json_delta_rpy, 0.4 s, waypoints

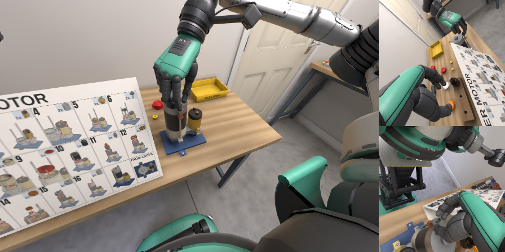R 381 -123 220, 0 0 -100, -56 83 0, 16, tips 15 31 124, 24 62 125, 6 62 125, -10 41 66, -21 39 60. L 495 212 337, 1 0 -100, -18 98 0, 41, tips 15 -19 124, 24 -75 126, 6 -75 126, -10 -40 66, -21 -39 59. Base. Camera 137 -33 420, 60 -30 -75, -39 -92 5

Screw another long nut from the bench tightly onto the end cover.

{"right": {"position": {"x": -0.4, "y": 3.0, "z": -3.0}, "rotation": {"roll": 0.2, "pitch": 0.2, "yaw": 53.7}, "thumb": {"thumb_x": 0.0, "thumb_y": 0.1, "thumb_z": 0.0}, "index": {"index_x": 0.0, "index_y": 0.1, "index_z": 0.0}, "middle": {"middle_x": 0.0, "middle_y": 0.7, "middle_z": 0.1}, "ring": {"ring_x": 0.0, "ring_y": -0.3, "ring_z": -0.5}, "little": {"little_x": -0.6, "little_y": 0.0, "little_z": -0.5}}, "left": {"position": {"x": -0.1, "y": 0.1, "z": 0.6}, "rotation": {"roll": -0.1, "pitch": 0.0, "yaw": 0.0}, "thumb": {"thumb_x": 0.0, "thumb_y": 0.2, "thumb_z": 0.0}, "index": {"index_x": -0.1, "index_y": -0.3, "index_z": 0.0}, "middle": {"middle_x": 0.0, "middle_y": -0.3, "middle_z": -0.1}, "ring": {"ring_x": -0.1, "ring_y": -0.2, "ring_z": 0.1}, "little": {"little_x": -0.5, "little_y": -0.3, "little_z": -0.4}}, "base": {"forward": -0.1, "left": -0.1, "turn_left": 0.0}}
